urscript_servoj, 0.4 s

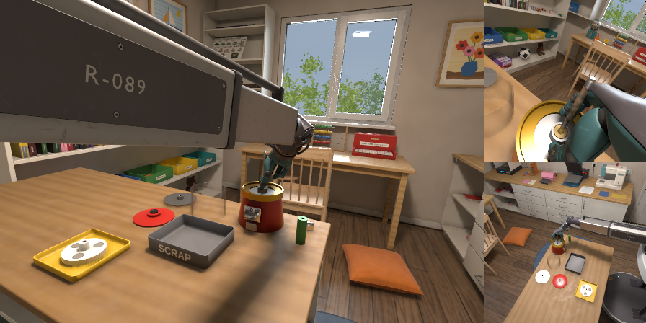R joints 15 81 214 35 -56 -30, 812 -85 133, -4 33 -94, 99 13 0, 44, tips 15 18 122, 24 76 123, 6 77 123, -9 31 78, -18 33 70. Torso joints 701. Base. Camera 82 -237 380, 93 28 -24, 30 -95 4
servoj([0.2652, 1.4199, 0.214, 0.6148, -0.9728, -0.5217])
rq_move(135)
set_thumb([0.015, 0.018, 0.122])
set_index([0.024, 0.076, 0.123])
set_middle([0.006, 0.077, 0.123])
set_ring([-0.009, 0.031, 0.078])
set_little([-0.018, 0.033, 0.070])
set_torso([0.701])
set_base([0.000, 0.000, 0.0000])

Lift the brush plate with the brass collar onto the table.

servoj([0.2643, 1.4063, 0.216, 0.6195, -0.9609, -0.5307])
set_index([0.023, 0.076, 0.123])
set_ring([-0.009, 0.031, 0.077])
set_little([-0.018, 0.032, 0.071])
set_base([0.000, 0.000, 0.0001])
